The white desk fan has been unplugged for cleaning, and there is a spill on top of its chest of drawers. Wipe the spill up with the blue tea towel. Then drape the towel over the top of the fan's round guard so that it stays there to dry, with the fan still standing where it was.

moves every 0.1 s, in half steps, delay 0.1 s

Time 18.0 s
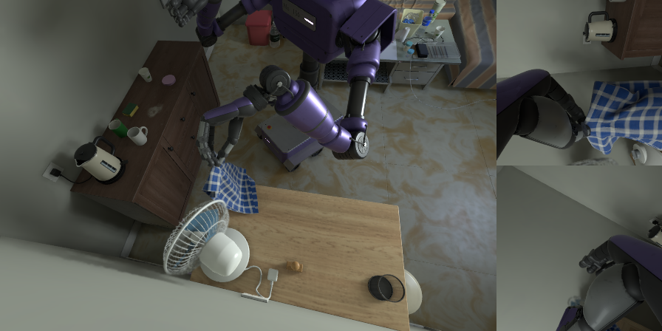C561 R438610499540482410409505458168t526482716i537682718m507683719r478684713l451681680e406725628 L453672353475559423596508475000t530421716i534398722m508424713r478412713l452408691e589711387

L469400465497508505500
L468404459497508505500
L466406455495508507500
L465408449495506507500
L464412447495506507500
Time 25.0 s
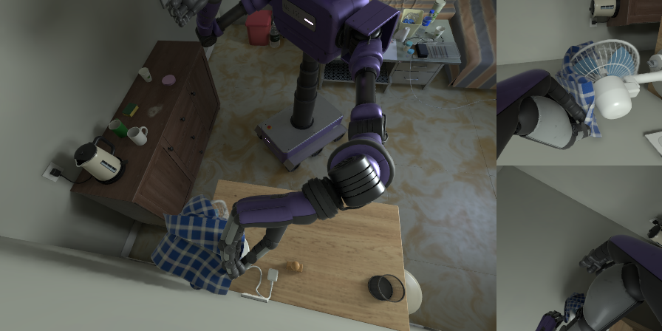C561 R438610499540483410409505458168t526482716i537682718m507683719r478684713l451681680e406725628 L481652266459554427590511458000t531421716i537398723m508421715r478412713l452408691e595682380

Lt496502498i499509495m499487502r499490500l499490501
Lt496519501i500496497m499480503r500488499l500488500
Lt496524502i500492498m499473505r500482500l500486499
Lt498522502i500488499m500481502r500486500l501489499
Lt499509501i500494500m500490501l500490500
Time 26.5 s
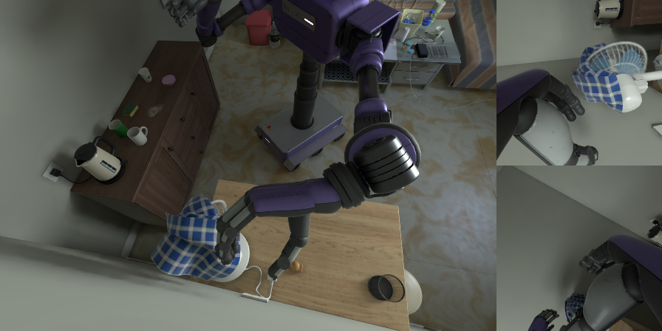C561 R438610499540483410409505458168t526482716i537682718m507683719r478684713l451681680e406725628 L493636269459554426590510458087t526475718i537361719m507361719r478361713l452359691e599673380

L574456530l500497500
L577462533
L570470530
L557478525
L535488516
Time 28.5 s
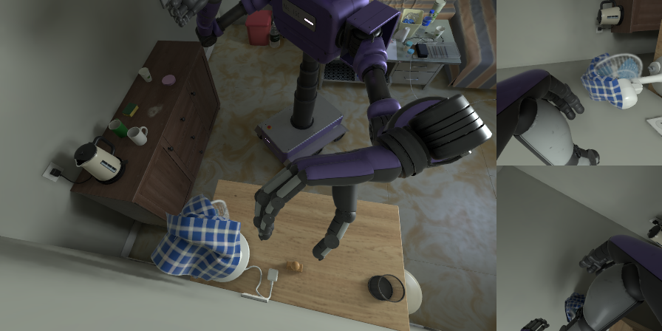C561 R438610499540483410409505458168t526482716i537682718m507683719r478684713l451681680e406725628 L513626277459554427590511458090t526477718i537360719m507360719r478359713l452356691e611674378

hold
hold
hold
hold
hold
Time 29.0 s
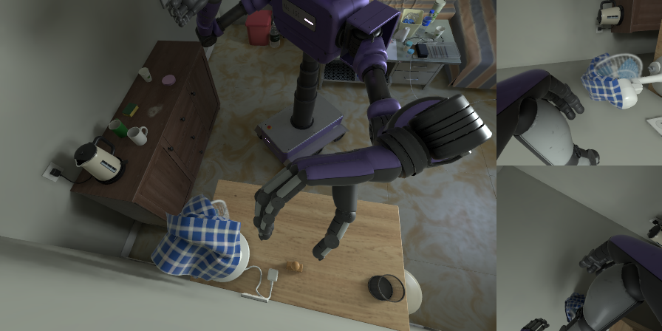C561 R438610499540483410409505458168t526482716i537682718m507683719r478684713l451681680e406725628 L513626277459554427590511458090t526477718i537360719m507360719r478359713l452356691e611674378

done
